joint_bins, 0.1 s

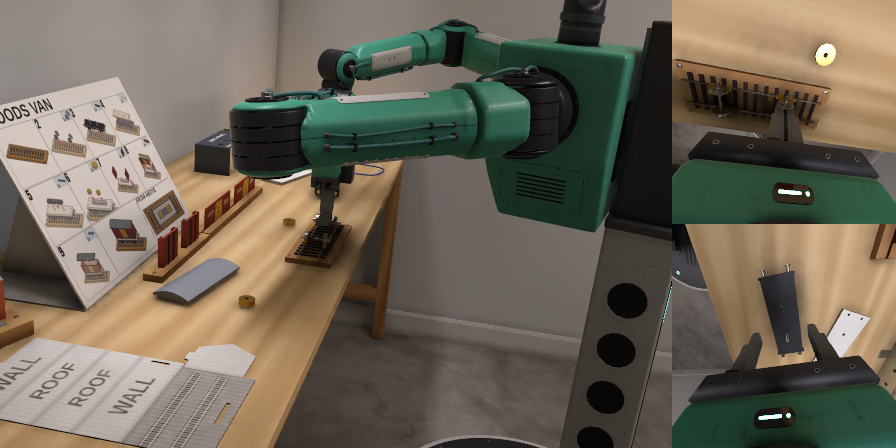R joints 99 30 -102 100 -84 81 -46, 574 -95 80, -1 0 -100, 90 44 -1, 68. L joints 83 53 -91 131 83 -88 96, 422 200 37, -1 0 -100, 30 -95 0, 3. Torso joints 595. Base. Camera -179 1354 463, 42 -85 -32, -88 -47 8

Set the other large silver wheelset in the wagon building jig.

128 128 128 128 128 128 128 158 127 128 127 128 127 129 128 0 128 128 128 128
